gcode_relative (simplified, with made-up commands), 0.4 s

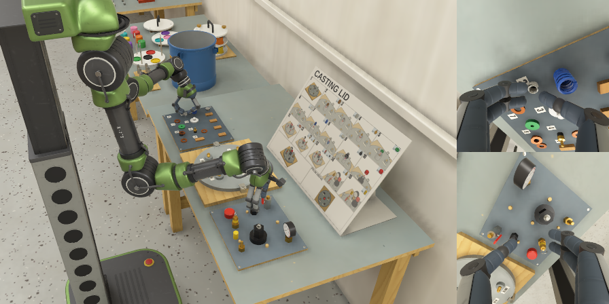R 481 -337 966, 0 0 -100, -76 -65 0, 50, tips 0 -34 145, 12 33 147, -12 33 147. L 460 454 840, -14 -10 -98, 86 -51 -7, 16, tips 0 17 129, 12 -16 131, -12 -16 131. Base. Camera -10 -1317 1987, 29 74 -60, 93 -36 1

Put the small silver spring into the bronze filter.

T1 G91 G1 X0.0 Y0.0 Z0.0 A0.0 B0.0 C0.0 S50.2
T2 G91 G1 X0.0 Y0.0 Z0.0 A0.0 B0.0 C0.0 S5.3
T2 M100 (thumb) 0.0 -4.7 -0.1
T2 M100 (index) 0.0 4.9 -0.1
T2 M100 (middle) 0.0 4.9 -0.1
